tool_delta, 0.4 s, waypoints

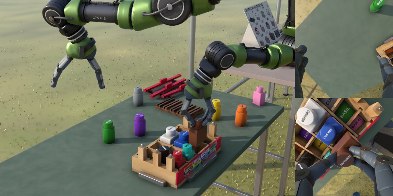R 165 591 1206, 3 100 1, 99 -3 16, 20, tips 0 -18 144, 12 18 146, -12 19 146. L -220 437 1169, -16 99 5, 97 15 19, 126, tips 0 75 145, 12 -74 147, -12 -74 147. Base. Camera 1529, 0 39 92, 100 1 0

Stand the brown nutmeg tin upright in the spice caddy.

R499500514501499501485t500519492i500482493m500483494 L500500500 B500500500
